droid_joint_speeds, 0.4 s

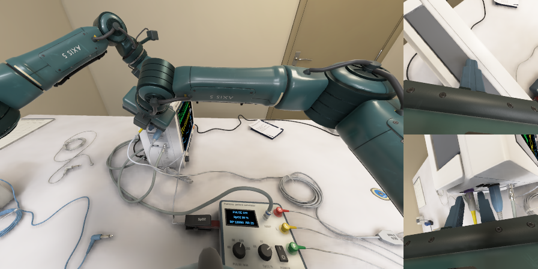R joints 108 0 -89 90 -109 63 111, 472 189 213, 53 47 -70, -3 -82 -57, 26. L joints 104 36 -78 69 -77 76 -18, 622 154 278, 40 -47 -79, -80 -60 -5, 0. Torso joints 226. Base. Camera 116 4 422, 82 4 -56, 5 -100 0

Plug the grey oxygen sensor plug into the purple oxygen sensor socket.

[0.20, 0.20, 0.20, 0.23, 0.24, 0.23, -0.06, 0.76, 0.17, 0.14, 0.07, 0.07, 0.09, 0.25, 0.01, 1.00, 0.001, 0.000, 0.000, 0.000]
